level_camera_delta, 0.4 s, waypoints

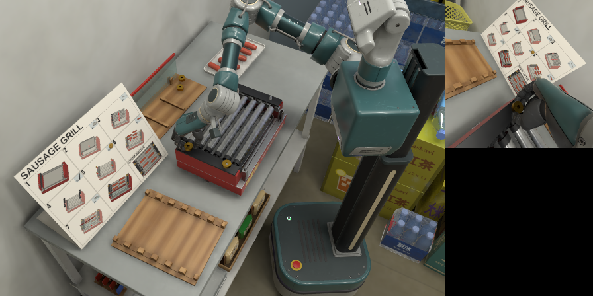R -96 1066 831, 0 100 0, -100 0 3, 19, tips 13 30 124, 21 65 125, 4 64 124, -12 60 122, -27 63 110. Base. Camera 1196, 1 79 61, 100 -1 0

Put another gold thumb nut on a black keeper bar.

R499500499501606499485t503517494i500490497m500495498r500500500 B500500500
